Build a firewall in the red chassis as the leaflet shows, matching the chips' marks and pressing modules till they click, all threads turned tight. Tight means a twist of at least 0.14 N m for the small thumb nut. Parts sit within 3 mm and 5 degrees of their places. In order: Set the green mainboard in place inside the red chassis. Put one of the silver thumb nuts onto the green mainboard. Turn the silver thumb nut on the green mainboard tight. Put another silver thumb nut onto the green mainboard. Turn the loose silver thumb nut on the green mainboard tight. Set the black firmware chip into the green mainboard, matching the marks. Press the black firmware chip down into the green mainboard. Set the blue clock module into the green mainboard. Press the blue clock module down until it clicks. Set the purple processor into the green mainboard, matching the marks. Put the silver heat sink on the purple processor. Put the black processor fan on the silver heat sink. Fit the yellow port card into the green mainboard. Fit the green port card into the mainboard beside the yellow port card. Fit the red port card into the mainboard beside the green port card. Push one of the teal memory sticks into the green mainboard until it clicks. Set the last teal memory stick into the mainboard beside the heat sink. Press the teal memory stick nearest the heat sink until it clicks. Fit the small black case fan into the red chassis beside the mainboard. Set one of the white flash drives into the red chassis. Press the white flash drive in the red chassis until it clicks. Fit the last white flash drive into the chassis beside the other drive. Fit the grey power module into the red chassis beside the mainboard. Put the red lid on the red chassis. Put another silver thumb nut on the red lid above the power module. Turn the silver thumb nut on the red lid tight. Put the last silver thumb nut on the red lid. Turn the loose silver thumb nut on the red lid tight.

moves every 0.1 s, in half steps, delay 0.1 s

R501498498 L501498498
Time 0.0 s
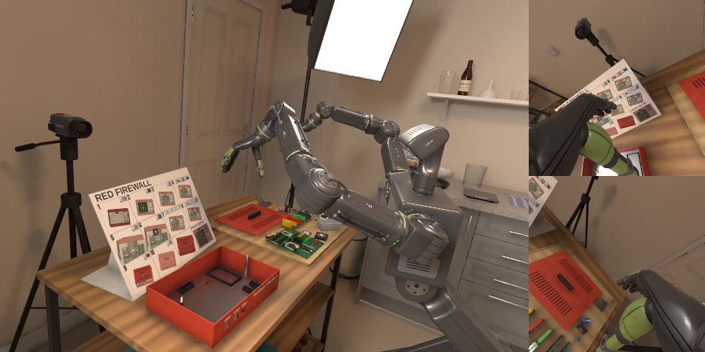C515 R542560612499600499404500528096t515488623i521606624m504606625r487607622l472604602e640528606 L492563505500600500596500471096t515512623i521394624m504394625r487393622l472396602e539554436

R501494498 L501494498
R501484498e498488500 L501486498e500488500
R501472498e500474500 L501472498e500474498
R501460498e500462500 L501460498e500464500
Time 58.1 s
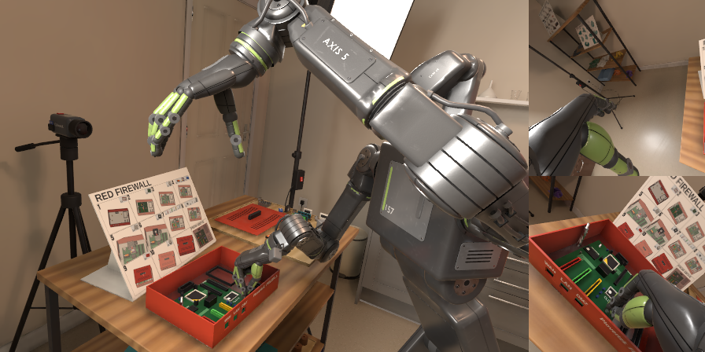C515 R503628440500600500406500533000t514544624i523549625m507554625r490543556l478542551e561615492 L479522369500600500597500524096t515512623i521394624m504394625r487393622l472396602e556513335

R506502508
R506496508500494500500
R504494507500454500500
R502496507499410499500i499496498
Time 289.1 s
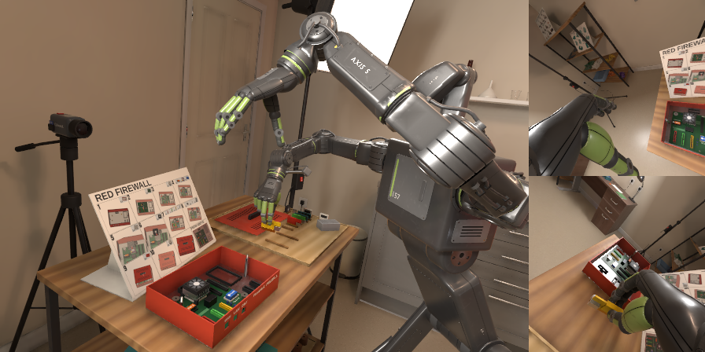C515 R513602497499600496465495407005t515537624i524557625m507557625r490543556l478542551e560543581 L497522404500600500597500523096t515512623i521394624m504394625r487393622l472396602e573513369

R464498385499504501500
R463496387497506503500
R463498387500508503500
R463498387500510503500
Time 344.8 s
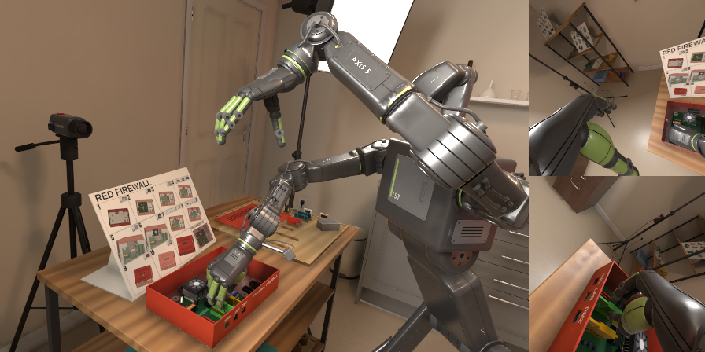C515 R487626423477597509445495416006t515535624i524555625m506556626r490543556l478542551e533565512 L497522404500600500597500523096t515512623i521394624m504394625r487393622l472396602e573513369

R503510503
R502516504t501511497i498495498m500494497
R501516501
R503520503t502512496
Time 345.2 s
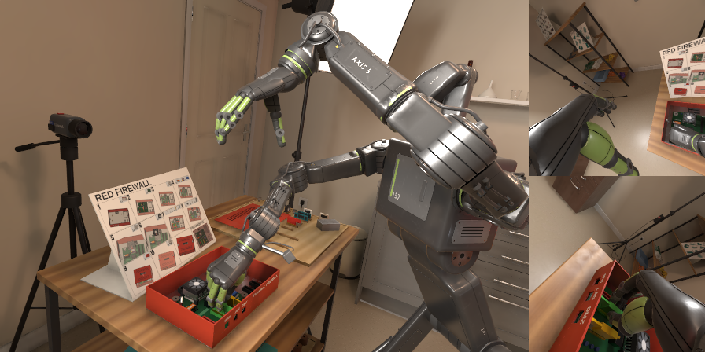C515 R487628423477597508445494416005t514535624i523555625m507555625r490543556l478542551e533566512 L498522404500600500597500523096t515512623i521394624m504394625r487393622l472396602e573513369

R503522503t503513496
Rt503515495i500495498m499494497
R502520504t504518494i499493498m499493497
Rt504520493m499492497
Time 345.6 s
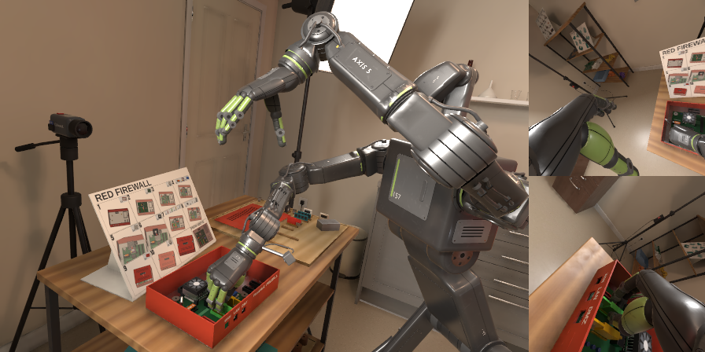C515 R487628423477597508445494416005t514535624i523554625m506555624r490543556l478542551e533567511 L498522404500600500597500523096t515512623i521394624m504394625r487393622l472396602e573513369

R503510506t503521493i498491497m499491497
R502504504m499491496
R502498504t503518493i499491496
R502496504t503516494i499493497m500492496
R502496504t502514496i499494498m500493497
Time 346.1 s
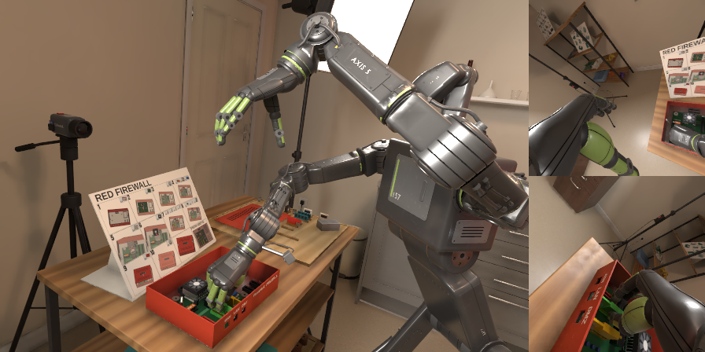C515 R487628423477597509445495416005t514535624i523555625m505555625r490543556l478542551e533567512 L497522404500600500597500523096t515512623i521394624m504394625r487393622l472396602e573513369

Rt502513496
R503496503
Rt502512496m500494497
Rt501509497i500495498
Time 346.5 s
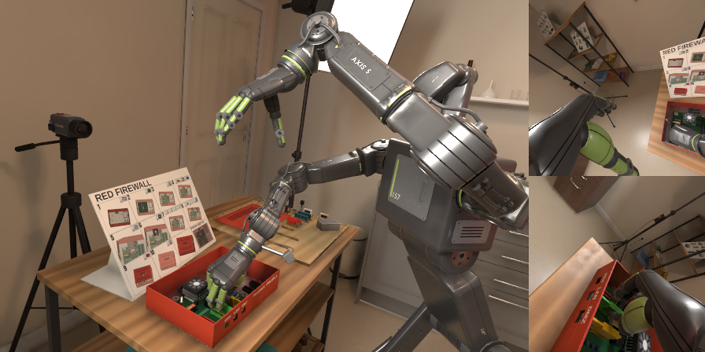C515 R487628423477597509445495416006t514535624i524556625m506556626r490543556l478542551e533566512 L497522404500600500597500523096t515512623i521394624m504394625r487393622l472396602e573513369

Rt501508498m500495498
Ri499496498
R503494503i499495498
R503492503t501509497m500494497
hold
R501492501
hold
Rt501510497m499493497
Rt500508498i499495499m499495498
Rt500503499i500498499m500498499
Rt500499500i500501500m500501500
Rt500497500i500504500m500503500
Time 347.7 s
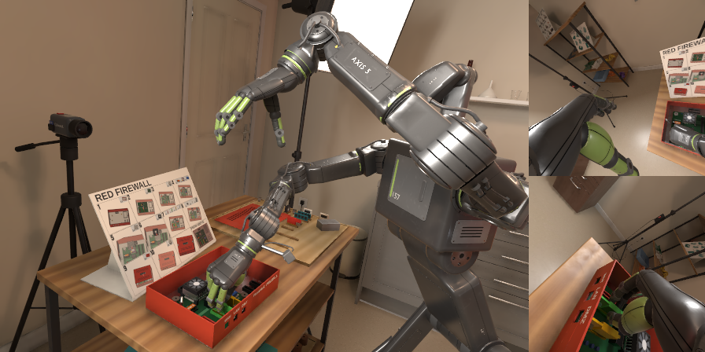C515 R487627423477597509445495416008t515534624i524556625m507556626r490543556l478542551e533566512 L497522404500600500597500523096t515512623i521394624m504394625r487393622l472396602e573513369

Rt500495500i500505500m500505500
R503498503
Rt500499500i500504500m500505500r500499502l500499501
Rm500503500r500498506l501498505
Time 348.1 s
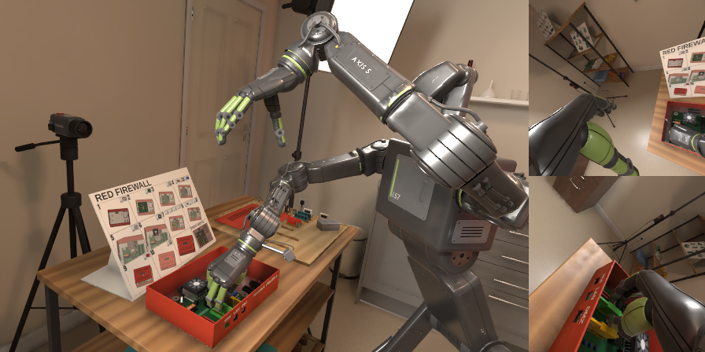C515 R487627424477597509445495416017t515529624i524561625m507562626r490543556l478542551e533566512 L498522404500600500597500523096t515512623i521394624m504394625r487393622l472396602e573513369

R503496503r500499504l500498503
R503482503r500497504l501498505
R501466501r500498504l500499504
R501452501
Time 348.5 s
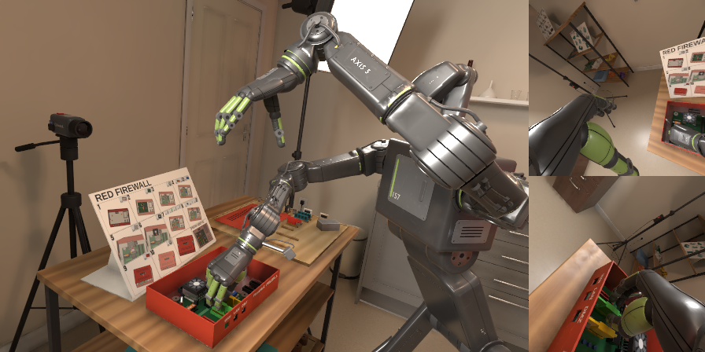C515 R487624424477597509445495416018t515531624i524563626m507563626r490540562l479539557e533565513 L497522404500600500597500523096t515512623i521394624m504394625r487393622l472396602e573513369

R501446501
R501464501r500500502l501500501
Rm500499500
Rr500501501
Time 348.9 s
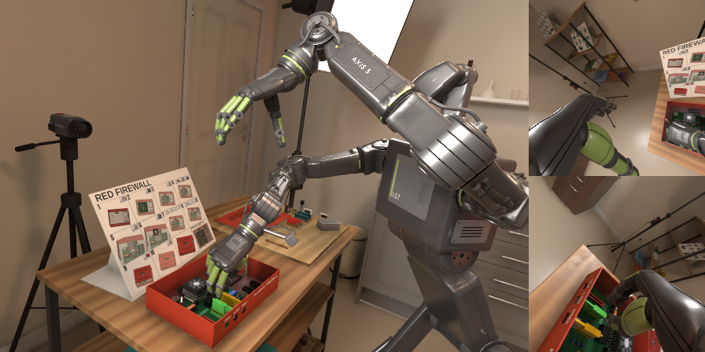C515 R487617424477597509445495416017t515531624i524563626m507563626r490539565l479539559e532561513 L497522404500600500597500523096t515512623i521394624m504394625r487393622l472396602e573513369

Rr500501501
R503494503t500499500i500502500m500502500
R506478514500498500500e496484516
R513462531499496499500e493472537
R524460560499490499500e496476570
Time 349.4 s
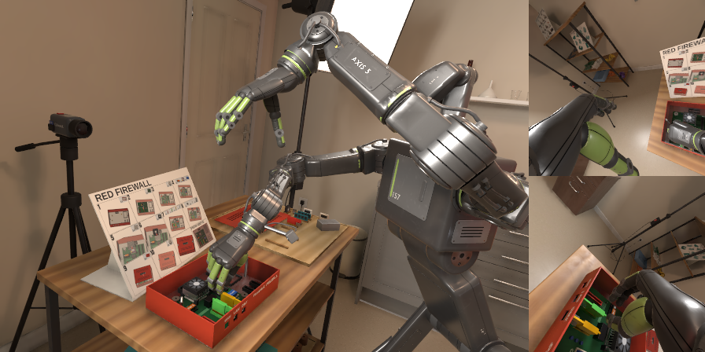C515 R488612426477597508447494416020t515530624i524565626m507565626r490540566l479539559e531558518 L497522404500600500597500523096t515512623i521394624m504394625r487393622l472396602e573513369

R532468586498486496500
R538480606498484496500
R543490616498484496500
R545496620498486493500
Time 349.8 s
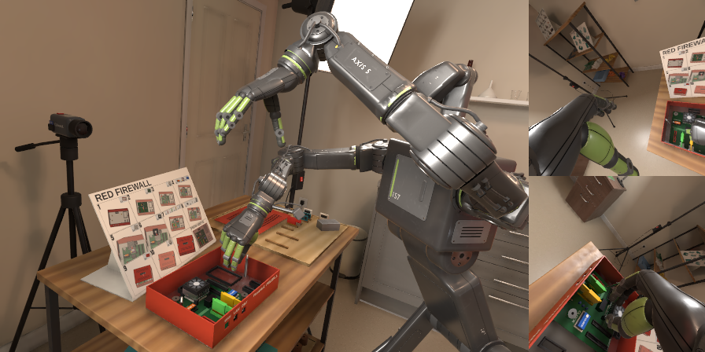C515 R496608447479598504456494410020t515530624i524565626m507565626r490540566l479539559e534556542 L497522404500600500597500523096t515512623i521394624m504394625r487393622l472396602e573513369

R545496620498486493500
R545498617500488494500e556480608
R545500617500490494500e565476603
R545500617498490493500
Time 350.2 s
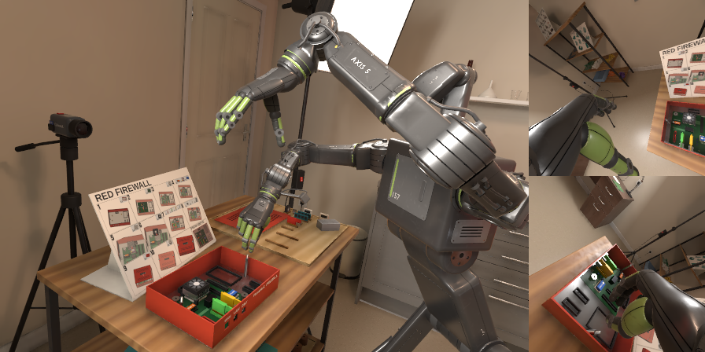C515 R505608473482598501464495407020t515530624i524565626m507565626r490540566l479539559e546552566 L497522404500600500597500523096t515512623i521394624m504394625r487393622l472396602e573513369

R545500617498492493500
R545500617500496494500
R545500617500498494500
R545500617500500494500
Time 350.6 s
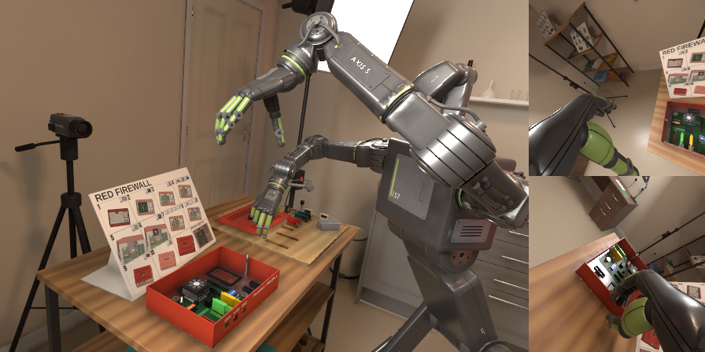C515 R515608499486599500467495406020t515530624i524565626m507565626r490540566l479539559e567547585 L497522405500600500597500523096t515512623i521394624m504394625r487393622l472396602e573513369

R545498617500502494500
R545498617501504493500
R543498616500506494500
R543498616498510493500
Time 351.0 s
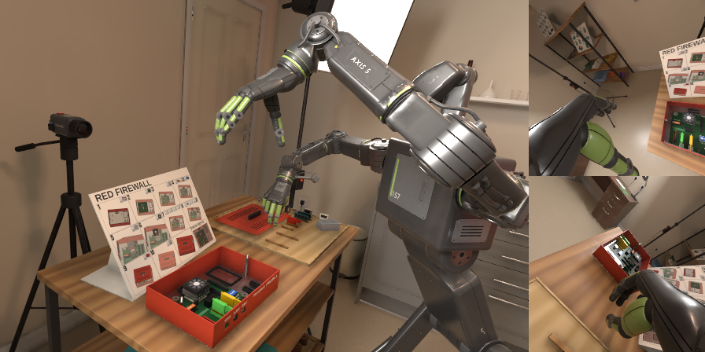C515 R524608524489599499465495407020t515530624i524565626m507565626r490540566l479539559e590541595 L497522405500600500597500523096t515512623i521394624m504394625r487393622l472396602e573513369

R543498616498512493500e600480516
R543500616500510494500e594488507
R543498616500510494500e588490502
R546498616500512494500
